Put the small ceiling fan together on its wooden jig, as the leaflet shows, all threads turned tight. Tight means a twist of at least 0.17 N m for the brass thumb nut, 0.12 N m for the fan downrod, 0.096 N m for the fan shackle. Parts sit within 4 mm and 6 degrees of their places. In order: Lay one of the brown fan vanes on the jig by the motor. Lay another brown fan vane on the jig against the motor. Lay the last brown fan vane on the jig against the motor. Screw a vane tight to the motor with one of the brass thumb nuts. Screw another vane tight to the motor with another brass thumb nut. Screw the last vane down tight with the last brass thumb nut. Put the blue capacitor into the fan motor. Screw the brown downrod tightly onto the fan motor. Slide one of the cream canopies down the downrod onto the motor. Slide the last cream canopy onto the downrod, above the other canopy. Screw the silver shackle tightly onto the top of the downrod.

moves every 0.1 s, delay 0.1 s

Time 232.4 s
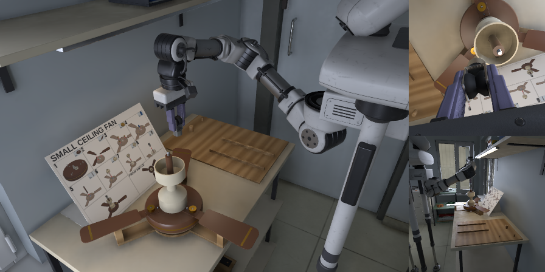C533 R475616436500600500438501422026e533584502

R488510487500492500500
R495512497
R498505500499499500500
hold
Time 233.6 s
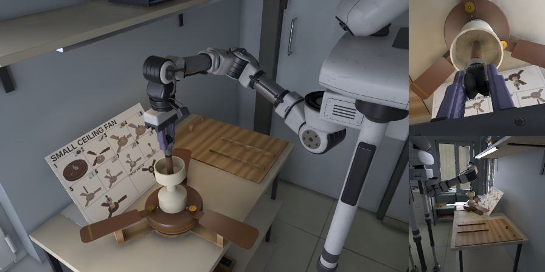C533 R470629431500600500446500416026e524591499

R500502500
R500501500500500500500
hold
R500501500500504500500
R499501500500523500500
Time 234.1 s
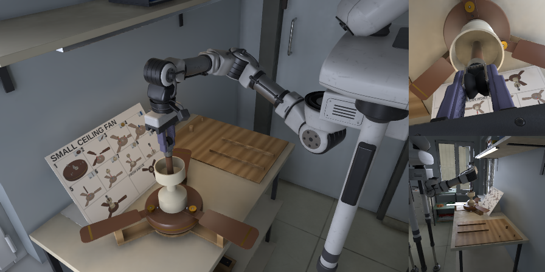C533 R470630431500600500446500416026e524591499

R499501500500543500500
R500501500500554500500e506488499
R500501500500556500500e504493500
R499501500500556500500e501499501
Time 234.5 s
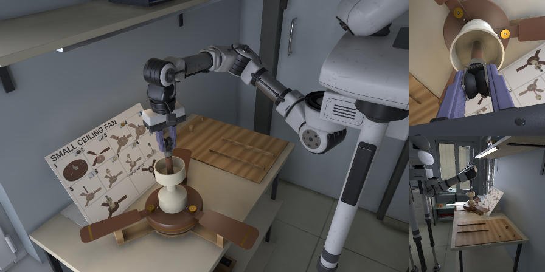C533 R470630431500600500407500463026e527587498

R499501500500556500500e500500501
R500501500500556500500e499502501
R500501500500556501500e501500501
R499501500500556501500e503497500
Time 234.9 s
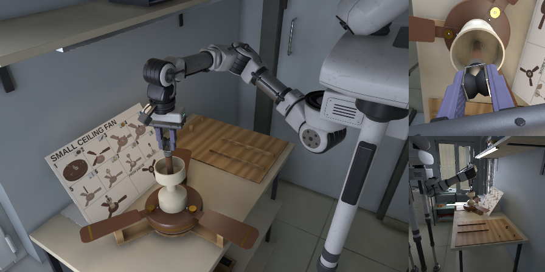C533 R470630431500600500405500533026e526587499

R499501500500556500500e501499500
R499501501500556500500e501499501
R500501501500556501500e500501501
R500501500500556501500e501499500
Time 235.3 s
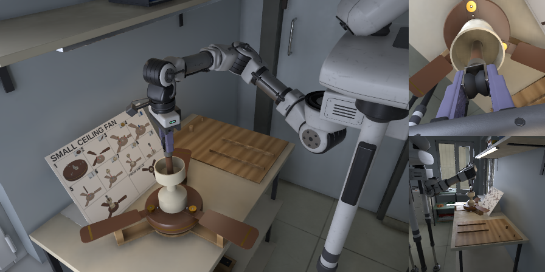C533 R470630431501600500458500591026e527586498

R499501500500556500500e500501500
R499501500500557500500e501499500
R500501500500557501500e500502501
R500501500500556501500e501499501
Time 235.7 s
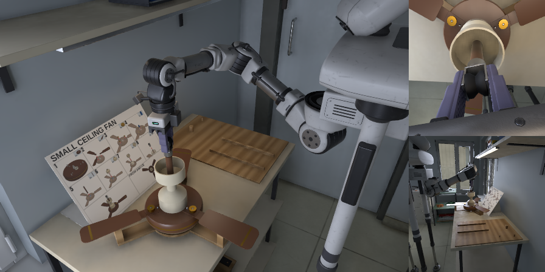C533 R470630431501600500538500593026e527586498

R499501500500556500500e500501501
R500501500500556500500e501499500
R500501500500556501500e500502501
R500501500500556501500
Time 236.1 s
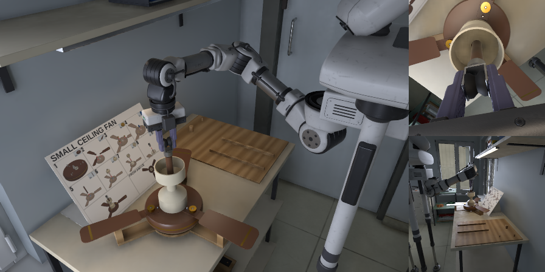C533 R470630431500600500593500536026e527586498

R499501500500553500516e506488498
R499501500500534500500
hold
R500501500500502501500
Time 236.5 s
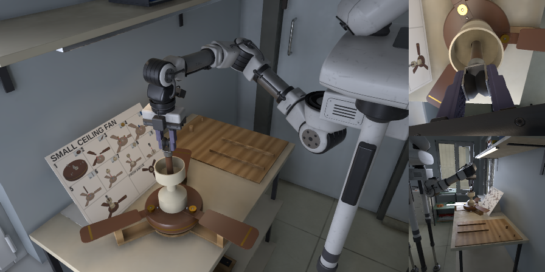C533 R470631431501600500595499468027e528583498

R500500500
hold
hold
hold
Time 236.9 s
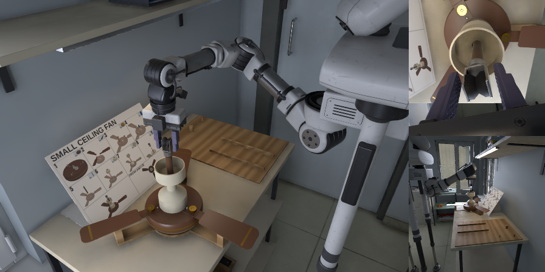C533 R470631431500600500594500466042e529583498

R500500500500476500500
R500500500500452500500
R500501500501441499500
R500501500501441500500e489522502
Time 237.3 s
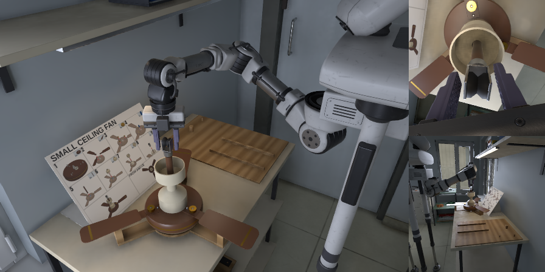C533 R469631431500600500600500510042e527586499

R500501500500441500500
R500501500500441500500
R500500500500441500500e496508500
R501500500501441500500e498503500
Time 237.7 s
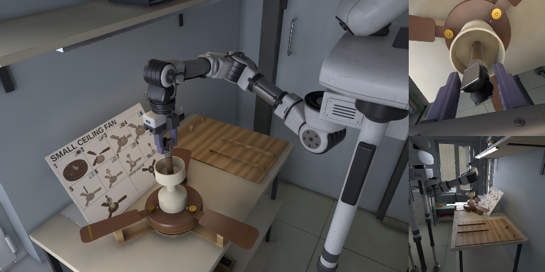C533 R469631431500600500549500587042e523595500

R500500500500441500500e501497500
R500501500500441500500e500500500
R500500500500441500500e500500500
R500500500500441500500e500500500
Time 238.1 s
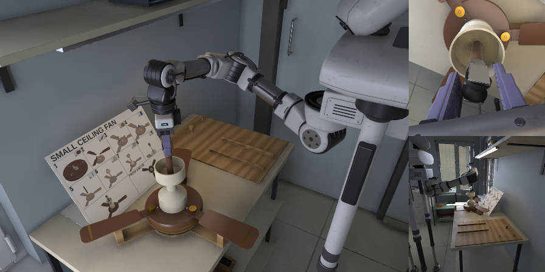C533 R470631431500600500476500597042e523595500

R500500500500441500500
R500500500500441500500e501499500
R500500500500440500500
R500500500500441500500e501497500
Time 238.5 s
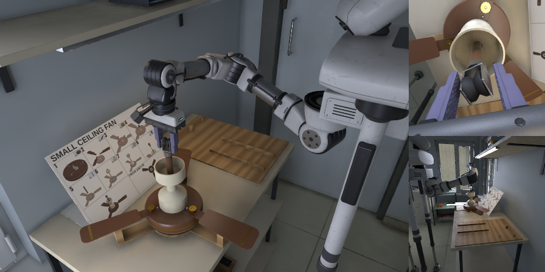C533 R469631431500600500411500545042e523596500

R500500500500441500500e500500500
R500500500500441500500e502495500
R500500500500441500500e500500500
R500500500500441500500e500499500
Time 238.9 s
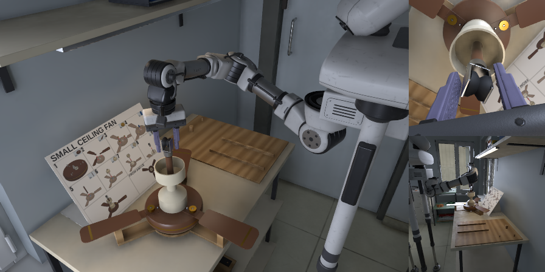C533 R469631431500600500407500462042e523595500

R500500500500441500500e500501500
R500500500500445500460
R500500500500464500460
R500500500500486500460
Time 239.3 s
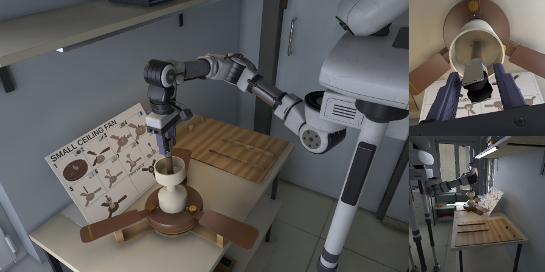C533 R470631431500600500463500407042e522596500

hold
R500500500
R500500500500500500472
hold
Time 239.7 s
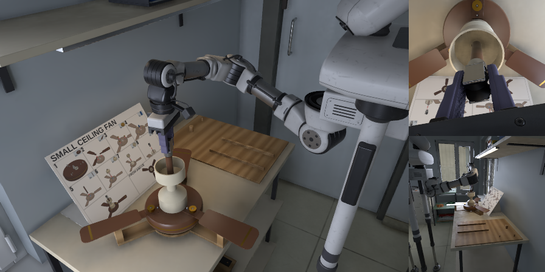C533 R469631431500600500468500405027e522597500

hold
R500500500500524500500
R500500500500548500500
R500500500500558500500
R500500500500558500500
